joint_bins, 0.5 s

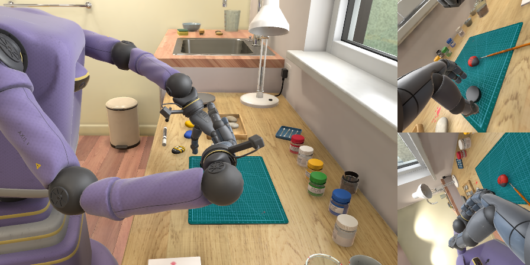R joints 41 31 16 70 114 -101 84, 554 -360 211, -7 81 58, 45 54 -71, 64, tips 17 0 106, 26 80 107, 7 80 107. L joints 88 -19 -91 48 58 -49 32, 574 -215 44, 2 -2 -100, -72 69 -3, 60, tips 17 -2 106, 26 -78 107, 7 -78 107. Torso joints 227. Camera 364 -975 471, 22 88 -42, 97 -23 1

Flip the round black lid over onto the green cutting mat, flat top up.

128 128 128 127 128 128 127 199 128 128 128 128 128 128 128 128 128 152 135 140 148 141 105 131 198 127 127 128 128 128 128 128 128 128 129
